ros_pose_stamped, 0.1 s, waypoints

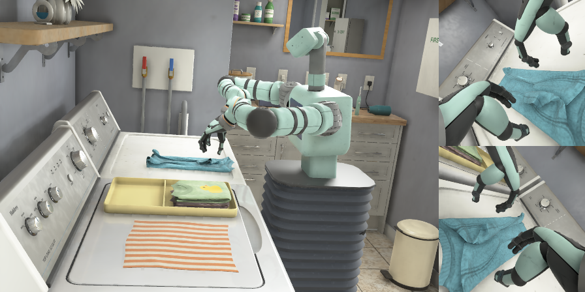R 392 -55 64, 0 0 -100, 93 36 0, 44, tips 12 11 105, 18 68 105, 3 68 105. L 415 67 65, 1 0 -100, -88 47 -1, 43, tips 13 -12 104, 18 -67 105, 3 -68 105. Base. Camera 578 1731 529, -11 -96 -26, -99 9 8
right_pose: {position: {x: 0.3922, y: -0.0546, z: 0.0635}, orientation: {x: 0.565, y: 0.825, z: -0.001, w: 0.001}}
right_gripper: {position: 0.0438}
right_thumb: {thumb_x: 0.0122, thumb_y: 0.0114, thumb_z: 0.1046}
right_index: {index_x: 0.0179, index_y: 0.0676, index_z: 0.1053}
right_middle: {middle_x: 0.0035, middle_y: 0.0679, middle_z: 0.1054}
left_pose: {position: {x: 0.4149, y: 0.0671, z: 0.0647}, orientation: {x: -0.517, y: 0.856, z: -0.003, w: 0.003}}
left_gripper: {position: 0.0434}
left_thumb: {thumb_x: 0.0126, thumb_y: -0.0115, thumb_z: 0.1044}
left_index: {index_x: 0.0177, index_y: -0.0673, index_z: 0.1053}
left_middle: {middle_x: 0.0033, middle_y: -0.0677, middle_z: 0.1054}
base: {forward: 0.0000, left: 0.0000, turn_left: 0.000}

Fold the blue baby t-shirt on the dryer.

right_pose: {position: {x: 0.3919, y: -0.0519, z: 0.0616}, orientation: {x: 0.587, y: 0.810, z: -0.001, w: 0.000}}
right_gripper: {position: 0.0440}
right_thumb: {thumb_x: 0.0124, thumb_y: 0.0111, thumb_z: 0.1046}
right_index: {index_x: 0.0179, index_y: 0.0671, index_z: 0.1053}
left_pose: {position: {x: 0.4019, y: 0.0636, z: 0.0608}, orientation: {x: -0.526, y: 0.850, z: 0.001, w: -0.001}}
left_gripper: {position: 0.0437}
left_thumb: {thumb_x: 0.0127, thumb_y: -0.0113, thumb_z: 0.1044}
left_index: {index_x: 0.0177, index_y: -0.0675, index_z: 0.1053}
left_middle: {middle_x: 0.0033, middle_y: -0.0678, middle_z: 0.1054}
base: {forward: -0.0001, left: 0.0000, turn_left: 0.000}
